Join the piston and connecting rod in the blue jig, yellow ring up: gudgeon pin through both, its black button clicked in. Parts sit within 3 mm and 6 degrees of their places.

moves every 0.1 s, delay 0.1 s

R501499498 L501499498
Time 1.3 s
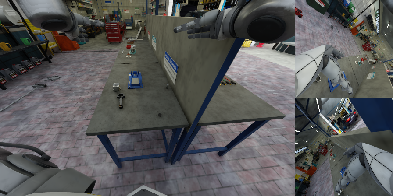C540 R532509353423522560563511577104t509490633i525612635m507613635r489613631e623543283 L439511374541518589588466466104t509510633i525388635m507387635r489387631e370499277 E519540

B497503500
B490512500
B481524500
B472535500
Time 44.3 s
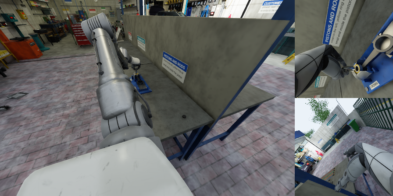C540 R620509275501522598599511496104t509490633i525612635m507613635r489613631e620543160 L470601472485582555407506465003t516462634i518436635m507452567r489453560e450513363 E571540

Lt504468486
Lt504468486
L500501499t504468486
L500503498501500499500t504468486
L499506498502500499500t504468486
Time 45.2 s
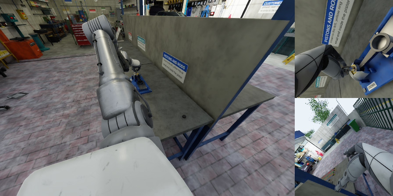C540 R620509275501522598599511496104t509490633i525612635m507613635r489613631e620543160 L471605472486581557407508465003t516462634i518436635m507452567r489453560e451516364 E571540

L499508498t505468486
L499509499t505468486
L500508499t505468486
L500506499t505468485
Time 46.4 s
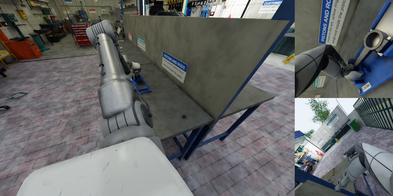C540 R620509275501522598599511496104t509490633i525612635m507613635r489613631e620543160 L471611472486581557407508465003t516463634i517435635m507452567r489453560e452519366 E571540

Li501499500
hold
L500498499t500501500i500500499
L500495499t500503500i500498500
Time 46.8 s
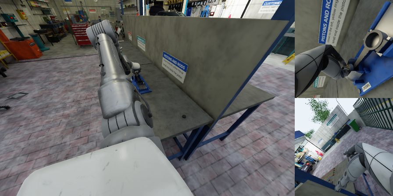C540 R620509275501522598599511496104t509490633i525612635m507613635r489613631e620543160 L470611472486581557407508465005t516464634i518433636m507452567r489453560e452519366 E571540

L499490499t499508500i500494500m500501503r500501503
L499486499t499508500i499493500m500501506r500503506
L500486499i499496500m500500508r500503507
L500489499t500502500m500500507r500502507
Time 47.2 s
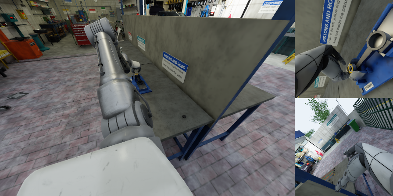C540 R620509275501522598599511496104t509490633i525612635m507613635r489613631e620543160 L471607472486581557407508465017t515472634i517426635m507453573r489456566e451516364 E571540

Lm500500503
Lm500500502r500500503
Lm500500502
Lr500500501
L500497498m500500502
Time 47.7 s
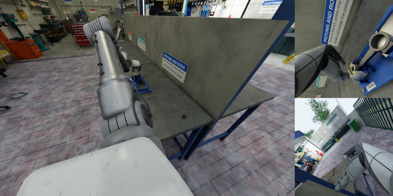C540 R620509275501522598599511496104t509490633i525612635m507613635r489613631e620543160 L471606472486581557407508465017t515473634i517426636m507453578r489457571e451516364 E571540

L501494495m500500502
L502490491500501500500
L506486481500504500500
L512484471500507500500t500502500i500498500
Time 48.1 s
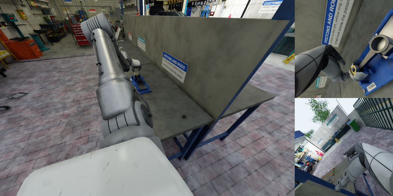C541 R620509275501522598599511496104t509490633i525612635m507613635r489613631e620543160 L472603468487581557406508467017t515473634i517426636m507453580r489457571e449512361 E571540

L519487460500513500500t500503500
L525492453499518500500
L529498448499522500500
L531502446499524500500
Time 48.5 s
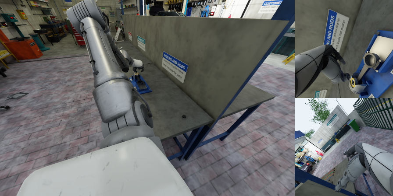C540 R620509275501522598599511496104t509490633i525612635m507613635r489613631e620543160 L481599453497581559401507485021t514475634i517424636m507453580r489457571e447505356 E571540

L532503445499525500500
L532503445499525500500
L532503445499525500500
L532502445499525501500
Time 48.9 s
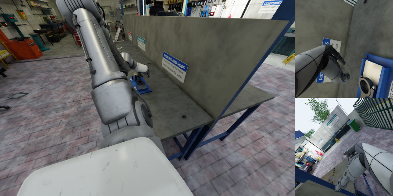C540 R620509275501522598599511496104t509490633i525612635m507613635r489613631e620543160 L496600428519581556403506524021t514476634i517424636m507453580r489457571e445498350 E571540

L532503445499525501500
L532502446499525500500
L532503446499526500500
L533503446499526500500
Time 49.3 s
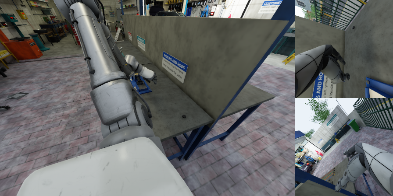C540 R620509275501522598599511496104t509490633i525612635m507613635r489613631e620543160 L511602406536581546417505556021t514476634i517424636m507453580r489457571e447495348 E571540

L533503446499525500500
L532503446499525500500
L533503446499525500500
L533502446499525500500
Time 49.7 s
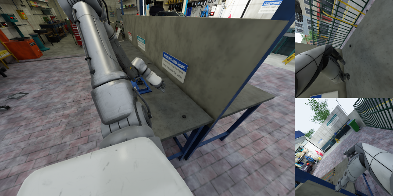C540 R620509275501522598599511496104t509490633i525612635m507613635r489613631e620543160 L523603386548581533438504578021t514476634i517424636m507453580r489457571e449495349 E571540

L533502447500525501500
L533503448500525500500
L531507453500522500500
L528511460500519500500
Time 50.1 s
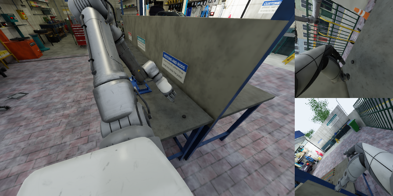C540 R620509275501522598599511496104t509490633i525612635m507613635r489613631e620543160 L539605362556582514472503596021t514476634i517424636m507453580r489457571e454499355 E571540

L525516469499515500500
L522520478499511500500
L517522486500506500500
L513521493500503499500
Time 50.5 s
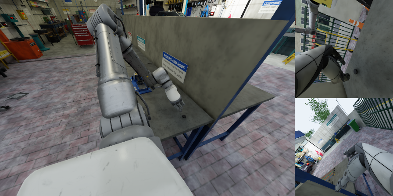C540 R620509275501522598599511496104t509490633i525612635m507613635r489613631e620543160 L548614352557582504488503599021t514476634i517424636m507453580r489457571e457512365 E571540

L508516497
L504510499
hold
hold
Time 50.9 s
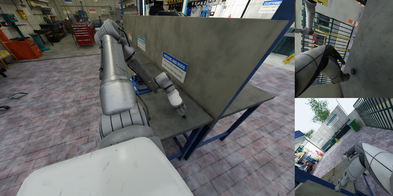C540 R620509275501522598599511496104t509490633i525612635m507613635r489613631e620543160 L551619352558582503489504599021t514476634i517424636m507453580r489457571e458519368 E571540

hold
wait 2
L499500499
hold
hold
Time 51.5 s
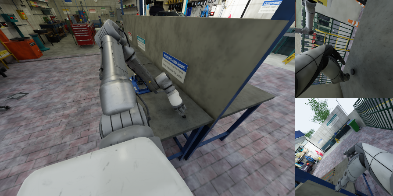C540 R620509275501522598599511496104t509490633i525612635m507613635r489613631e620543160 L551619352558582503489504599021t514476634i517424636m507453580r489457571e458520368 E571540

hold
L501502498
L504507498
L509515499
L513520499
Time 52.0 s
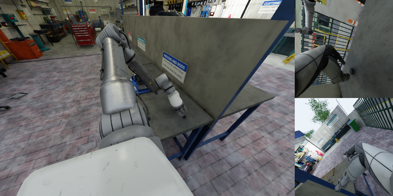C540 R620509275501522598599511496104t509490633i525612635m507613635r489613631e620543160 L553622352558582503489504599021t514476634i517424636m507453580r489457571e458526371 E571540

L513521500
L511517499t500498500i499502500
L507511499t501495500i500505500
L504505498i500505500
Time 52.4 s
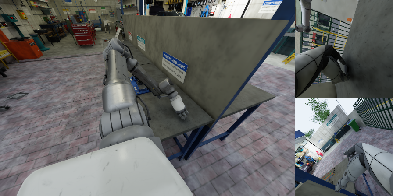C540 R620509275501522598599511496104t509490633i525612635m507613635r489613631e620543160 L558630351558582503489504599018t515474634i516426636m507453580r489457571e459538374 E571540

L501502499i500506500
L500502499500500501500t501496500i500506500
Li500506500
Lt501496500i501507500
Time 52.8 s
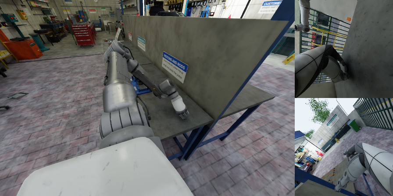C540 R620509275501522598599511496104t509490633i525612635m507613635r489613631e620543160 L559630352557582504489503599014t515472634i516432636m507453580r489457571e460539375 E571540

Lt501495500i501507499
Lt500499500i501504499
Lt500494499i501507498
Lt501490498i502511497m500500497r500500497
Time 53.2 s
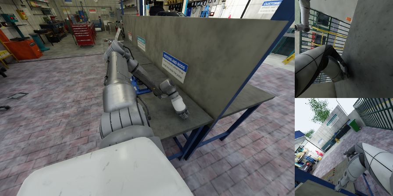C540 R620509275501522598599511496104t509490633i525612635m507613635r489613631e620543161 L559630352557582504489503599012t515472634i517434636m507453580r489457571e460539375 E571540

Lt501487497i502514496
Lt501487497i502513496m500500496r500500497
Lt501486497i502513496m500500497r500500497
Lt501486497m500500497r500500497
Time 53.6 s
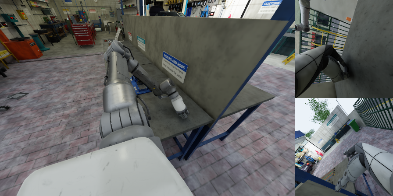C540 R620509275501522598599511496104t509490633i525612635m507613635r489613631e620543161 L559630352557582504489503599011t515471634i517435636m507453576r489457567e460539375 E571540

Lt501486497m500500497r500500497
L499500499t501486497m500500497r500499497
L499495499
L499480499t501486497m500500497r500499497
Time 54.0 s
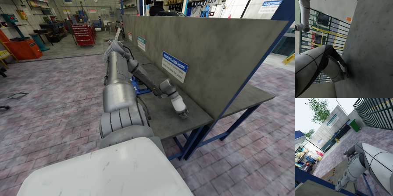C540 R620509275501522598599511496104t509490633i525612635m507613635r489613631e620543160 L559630352557582504489503599011t515471634i517435636m507452573r489456564e460538374 E571540

L499464499t501488497i502511496m500500497
L496455501500499500500t501492498i501508498m500500497r500499498
L493455505500498500500t501493498i501506498m500500499r500499500
L487461515500495499500t501491498i501508498m500500501r500499501
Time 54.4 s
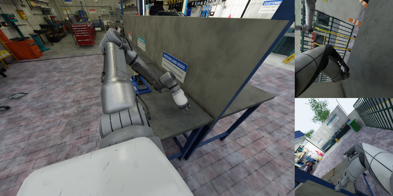C540 R620509275501522598599511496104t509490633i525612635m507613635r489613631e620543160 L557613353557582505487503599012t515471634i517435636m507452569r489455561e458522369 E571540

L480470525500491499500t501490498i501509497
L472482535500487500500t501489498i501511497m500499500
L466490544500485500500t501488497i502512496m500499498r500500499
L462495548500483500500t501487497i502513496r500499498
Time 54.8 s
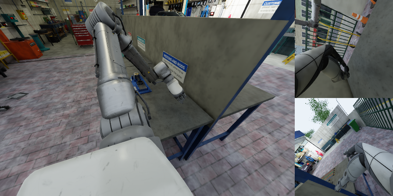C540 R620509275501522598599511497104t509490633i525612635m507613635r489613631e620543160 L549605365556582512474504596011t515471634i517435636m507452570r489454562e456508362 E571540

L461497550501482500500t501486497
L460498551501482500500t501487497
L460499551501482500500t501487497
L461498551500482501500
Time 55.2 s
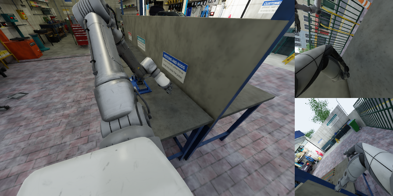C540 R620509275501522598599511497104t509490633i525612635m507613635r489613631e620543160 L531604390551582527448504585011t515471634i517435636m507451568r489453560e452500355 E571540

L461498551500482501500
L461498551501482501500
L461499550501481500500
L461498551501481500500
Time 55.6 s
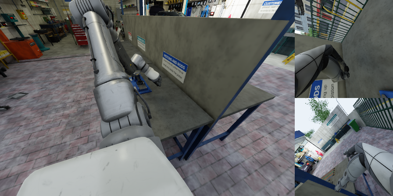C540 R620509275501522598599511497104t509490633i525612635m507613635r489613631e620543160 L514603412542582539428504569011t515471634i517435636m507451568r489453560e451501355 E571540

L462498551501482501500
L462498552501482501500
L462498551501481500500
L461499551501481500500
